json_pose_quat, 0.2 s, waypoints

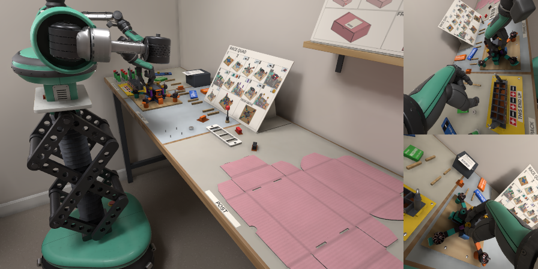R 359 134 93, 0 -1 -100, 100 0 0, 8, tips 15 34 124, 24 58 125, 6 56 125, -10 43 56, -22 42 51. L 384 354 185, 0 0 -100, -64 77 -1, 21, tips 15 -22 125, 16 -72 125, 6 -44 75, -10 -40 66, -21 -39 60. Base. Camera 2 -1163 494, 40 79 -47, 89 -46 -1
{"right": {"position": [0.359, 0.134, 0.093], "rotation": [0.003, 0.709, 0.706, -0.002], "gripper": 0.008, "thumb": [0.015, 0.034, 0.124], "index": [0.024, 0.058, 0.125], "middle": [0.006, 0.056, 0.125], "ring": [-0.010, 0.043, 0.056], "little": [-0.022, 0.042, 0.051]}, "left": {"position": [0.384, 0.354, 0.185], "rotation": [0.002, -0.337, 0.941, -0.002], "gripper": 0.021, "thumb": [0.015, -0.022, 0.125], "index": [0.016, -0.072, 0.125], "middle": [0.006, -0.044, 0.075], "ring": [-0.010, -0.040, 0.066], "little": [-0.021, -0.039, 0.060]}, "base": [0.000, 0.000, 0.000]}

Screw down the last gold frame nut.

{"right": {"rotation": [0.003, 0.708, 0.706, -0.002], "gripper": 0.011, "thumb": [0.015, 0.033, 0.124], "index": [0.023, 0.061, 0.125], "middle": [0.006, 0.058, 0.124], "ring": [-0.011, 0.043, 0.056], "little": [-0.021, 0.041, 0.052]}, "left": {"thumb": [0.016, -0.022, 0.125], "index": [0.015, -0.071, 0.125], "middle": [0.005, -0.044, 0.075], "ring": [-0.010, -0.040, 0.067]}}
